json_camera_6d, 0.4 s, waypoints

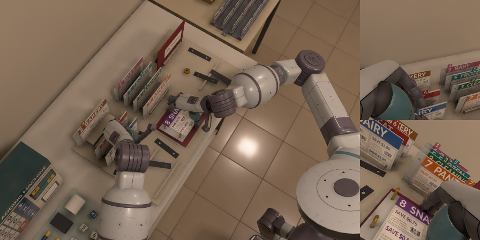R 16 -15 1498, -10 39 91, -84 -53 14, 110, tips 21 -6 153, 30 125 155, 6 124 155. L -171 46 1274, 23 6 97, 85 47 -23, 16, tips 21 -40 153, 30 -76 155, 6 -76 155. Base. Camera 1386, 9 -41 -91
{"right": {"position": [0.016, -0.015, 1.498], "rotation": [-0.538, 0.751, -0.383, -0.837, -0.529, 0.138], "gripper": 0.110, "thumb": [0.021, -0.006, 0.153], "index": [0.030, 0.125, 0.155], "middle": [0.006, 0.124, 0.155]}, "left": {"position": [-0.171, 0.046, 1.274], "rotation": [0.467, -0.882, -0.055, 0.854, 0.466, -0.230], "gripper": 0.016, "thumb": [0.021, -0.040, 0.153], "index": [0.030, -0.076, 0.155], "middle": [0.006, -0.076, 0.155]}, "base": [0.000, 0.000, 0.000]}

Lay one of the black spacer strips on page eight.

{"right": {"position": [0.024, -0.053, 1.450], "rotation": [-0.538, 0.751, -0.383, -0.837, -0.529, 0.138], "gripper": 0.119, "thumb": [0.021, -0.012, 0.152], "index": [0.030, 0.128, 0.154], "middle": [0.006, 0.127, 0.155]}, "left": {"position": [-0.139, -0.034, 1.327], "rotation": [0.467, -0.882, -0.056, 0.855, 0.467, -0.226], "gripper": 0.016, "thumb": [0.021, -0.040, 0.153], "index": [0.030, -0.076, 0.155], "middle": [0.006, -0.076, 0.155]}, "base": [0.000, 0.000, 0.000]}
